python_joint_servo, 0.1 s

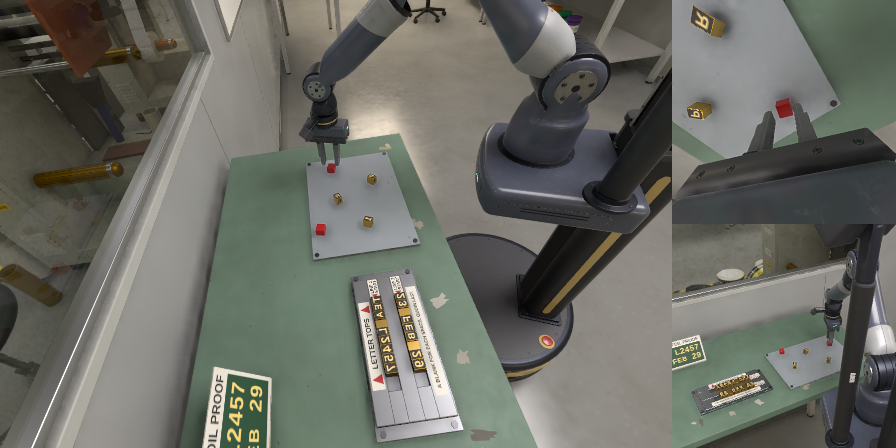R joints -7 54 78 0 48 -87, 564 61 41, 0 0 -100, 100 6 0, 29. Torso joints 527. Base. Camera 280 733 594, 27 -60 -75, -95 -30 -10
arm.servo_j([-0.120, 0.943, 1.363, 0.000, 0.833, -1.516])
arm.gripper.move(0.029)
torso.move(0.527)
base.move(0.000, 0.000, 0.000)

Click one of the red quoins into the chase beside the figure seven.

arm.servo_j([-0.119, 0.963, 1.362, 0.000, 0.812, -1.516])
